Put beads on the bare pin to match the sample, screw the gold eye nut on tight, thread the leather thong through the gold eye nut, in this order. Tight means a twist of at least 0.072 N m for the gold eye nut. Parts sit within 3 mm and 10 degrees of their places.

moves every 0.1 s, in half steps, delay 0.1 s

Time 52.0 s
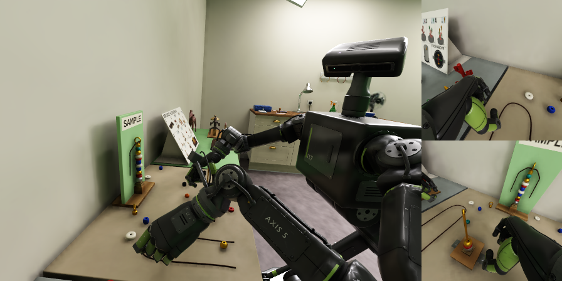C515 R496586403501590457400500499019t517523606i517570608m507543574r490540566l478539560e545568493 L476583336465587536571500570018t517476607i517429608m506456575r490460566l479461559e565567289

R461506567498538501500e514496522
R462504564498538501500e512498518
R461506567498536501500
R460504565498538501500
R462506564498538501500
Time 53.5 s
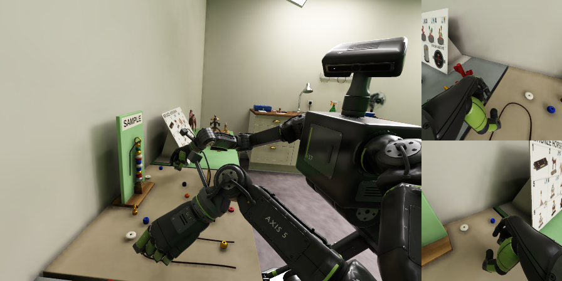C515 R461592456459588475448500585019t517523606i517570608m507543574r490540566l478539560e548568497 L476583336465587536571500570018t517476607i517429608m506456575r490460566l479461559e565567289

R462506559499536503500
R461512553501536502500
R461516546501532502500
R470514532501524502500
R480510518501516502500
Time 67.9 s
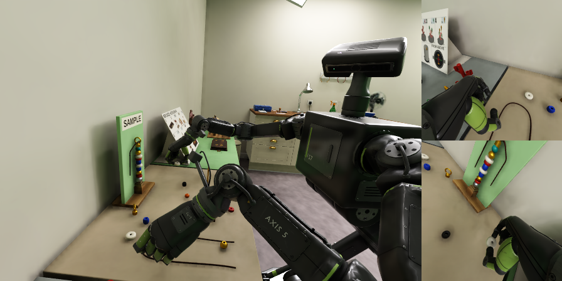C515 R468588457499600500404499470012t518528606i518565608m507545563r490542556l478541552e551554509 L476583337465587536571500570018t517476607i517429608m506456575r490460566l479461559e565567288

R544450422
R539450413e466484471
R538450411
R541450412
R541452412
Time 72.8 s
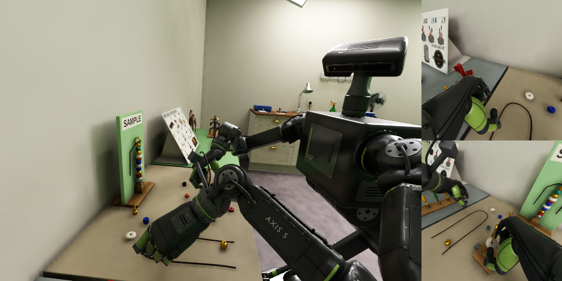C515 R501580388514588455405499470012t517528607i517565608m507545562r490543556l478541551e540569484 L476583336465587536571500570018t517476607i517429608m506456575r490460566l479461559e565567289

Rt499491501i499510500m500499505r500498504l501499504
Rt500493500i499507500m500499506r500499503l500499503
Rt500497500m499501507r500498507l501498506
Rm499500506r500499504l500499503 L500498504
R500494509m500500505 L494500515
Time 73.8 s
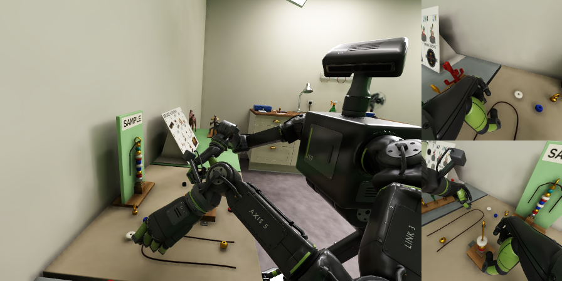C515 R499578396513588455404500471025t516519607i516575608m506544574r490540564l479539558e542566490 L471587347465587536571500570018t517476607i517429608m506456575r490460566l479461559e558570297

R521486589497516499500 L460526594500502500500
R524488582497518499500 L464526585
R519492560497514499500 L473522560
R513494536497508499500 L483516536
R506496515 L492508514
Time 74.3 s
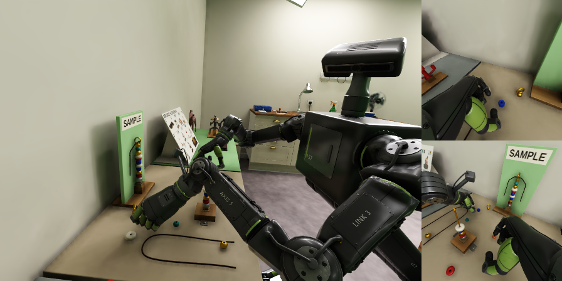C515 R503575417507587451401499485025t516519607i516575608m506544574r490540566l478539560e555564507 L460594370466587536572500569018t517476607i517429608m506456575r490460566l479461559e547573317

L499502503
hold
hold
hold
hold
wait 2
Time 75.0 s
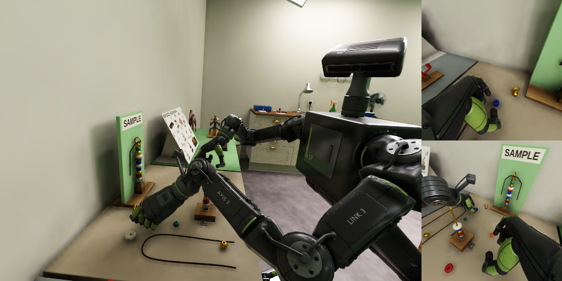C515 R503575419507587450401500486025t516519607i516575608m506544574r490540566l478539560e556564509 L459595372466587536572500569018t517476607i517429608m506456575r490460566l479461559e546573319

hold
R503498496 L501498497
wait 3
L499504498
L496512500t500495500i500505500
L490522503
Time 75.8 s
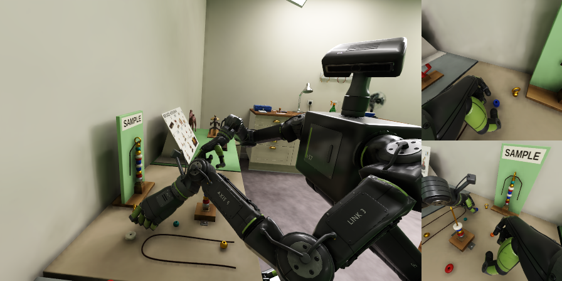C515 R503575419507587450401500486025t516519607i516575608m506544574r490540566l478539560e556564509 L459595372466587536572500570018t517476607i517429608m506456575r490460566l479461559e546573319

L489526506t501496500i501505500
L491524505i501505500e498502508
L496516505i501505500
L499504503t500498500i500505500
Lt500497500i500505500
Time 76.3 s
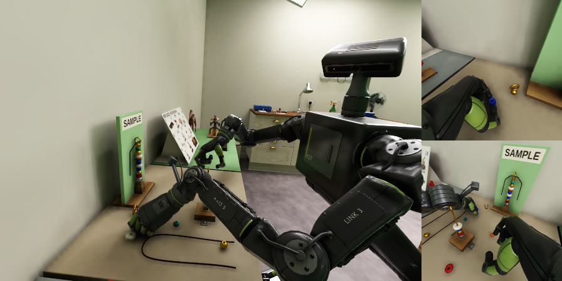C515 R503575419507587450401500486025t516519607i516575608m506544574r490540566l478539560e556564509 L456601373466587536572500569009t518471606i518437608m506456575r490460566l479461559e546574321

Lt499497500i500505500
Lt500500499i500501499
Lt500498498i501503498m500500498r500500498l500500499
Lt500495498i501504497m500500497r500500497l500500497
L502498499t500498499i500502499m500500497l501500497
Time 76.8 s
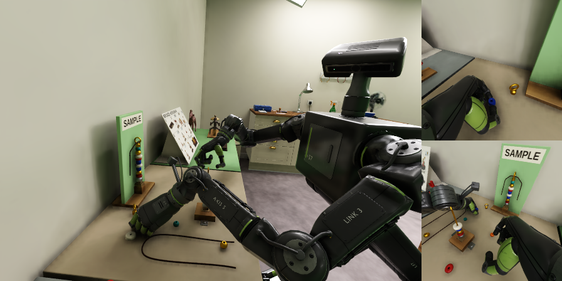C515 R503575419507587450401500486025t516519607i516575608m506544574r490540566l478539560e556564509 L456602373466587536572500569006t518469606i518440607m507456574r490460565l479461559e546574321

L502488499m500500497r500500497
L504476500500502500500m500500497r500500497l501499498
L518452504500508500500m500500497
L534432504500516500500m500500497r500499498l500499498
L549422507501524502500
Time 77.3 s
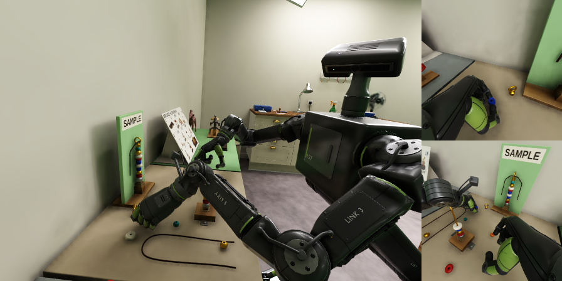C515 R503575419507587450401500486025t516519607i516575608m506544574r490540566l478539560e556564509 L459593374468587538576500565006t518469606i518440608m507456568r490460561l479460555e546572318

L563418511500530500500e506474456
L568416513500534500500i501503499m500500499r499499498l500500499e504468457
L569414515500536500500t500498499i501504498m500499498e502468462
L569416515500536500500m500500497r500499498l500499498e501470468
L572414515500534500500t500497499i501505498m500500497r500499498
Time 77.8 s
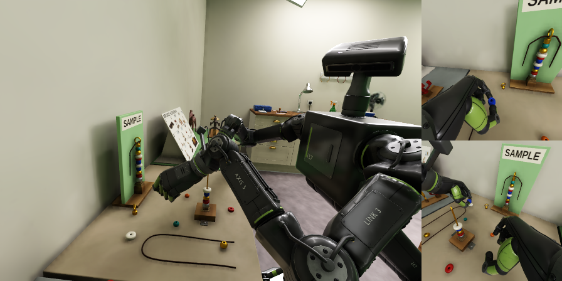C515 R503575419507587450401500486025t516519607i516575608m506544574r490540566l478539560e556563509 L475573378478587545591501542005t518468606i518440608m507456566r490458559l478459553e547567310

L572422515502534499500i501506497m500499498r500499498l500499498
L572432515501534497500r500499498
L572452515499532498500t500495498i501508497m500499499
L570474516500528500500
L554490512502520499500
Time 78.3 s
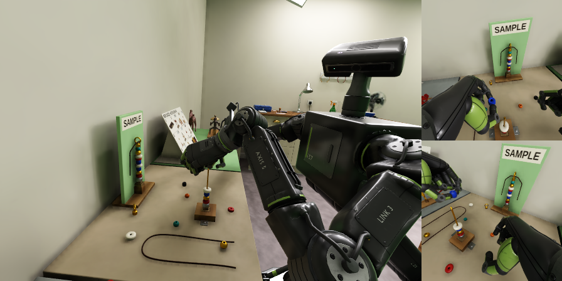C515 R503575419507587450401500486025t516519607i516575608m506544574r490540566l478539560e556564509 L495557383493587549599500514005t518468606i518440608m507455563r490457556l478458551e547560304

L536500508502512499500
L518502504500506500500t500497498i501505497
Lt499499499i500504498m500501501r500500501
Lm500501502r500501502l501501501
Lm500501503l501501502
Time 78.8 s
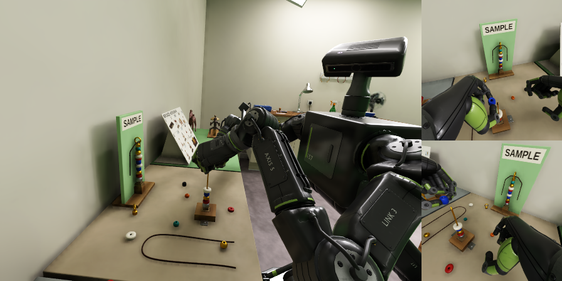C515 R503575419507587450401500486025t516519607i516575608m506544574r490540566l478539560e556564509 L501557384497587550600500506005t518468606i518440608m507455563r490457557l478458551e548561303

Lr500501502
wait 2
L503498505
L501498511
L501500515
L501506515
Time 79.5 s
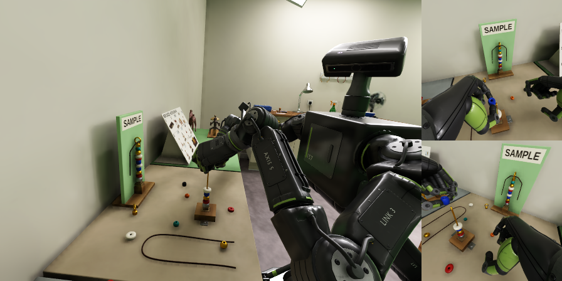C515 R503575419507587450401500486025t516519607i516575608m506544574r490540566l478539560e556564509 L501557386497587550600500506005t518468607i518440608m507456566r490458559l479459553e547561304

L503512510
L503518505
L503524501
L502526499
L502520499
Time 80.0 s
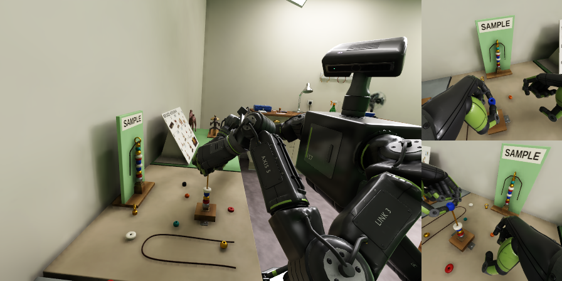C515 R503575419507587450401500486025t516519607i516575608m506544574r490540566l478539560e556564509 L501561388497587550600500506005t518468607i518440608m507456566r490458559l479459553e548563305

L502512499
L502506499
hold
hold
hold
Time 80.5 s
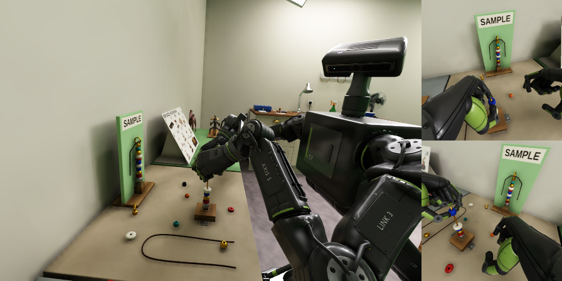C515 R503575419507587450401500486025t516519607i516575608m506544574r490540566l478539560e556564509 L501565388497587550600500506005t518468607i518440608m507456566r490458559l479459553e549565304

L502510499
L502524499
L504540498
L504550498t500499499i500503499m500500501l500500501e521522489
L503542501i500501500l500500501e518516490
